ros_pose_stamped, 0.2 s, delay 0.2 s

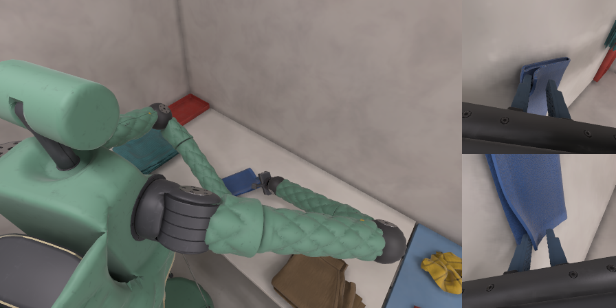R 659 -327 40, 53 49 -69, 51 47 72, 24. L 502 -161 39, 60 40 -69, 51 47 72, 24. Base. Camera -163 -420 1124, 65 20 -73, 29 -96 0
right_pose: {position: {x: 0.6592, y: -0.3270, z: 0.0399}, orientation: {x: 0.371, y: 0.842, z: 0.357, w: 0.157}}
right_gripper: {position: 0.0239}
left_pose: {position: {x: 0.5025, y: -0.1612, z: 0.0393}, orientation: {x: 0.389, y: 0.833, z: 0.336, w: 0.203}}
left_gripper: {position: 0.0244}
base: {forward: 0.0000, left: 0.0000, turn_left: 0.000}

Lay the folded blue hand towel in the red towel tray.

right_pose: {position: {x: 0.6369, y: -0.3478, z: 0.0501}, orientation: {x: 0.372, y: 0.849, z: 0.343, w: 0.155}}
right_gripper: {position: 0.0289}
left_pose: {position: {x: 0.4802, y: -0.1816, z: 0.0498}, orientation: {x: 0.390, y: 0.840, z: 0.322, w: 0.198}}
left_gripper: {position: 0.0294}
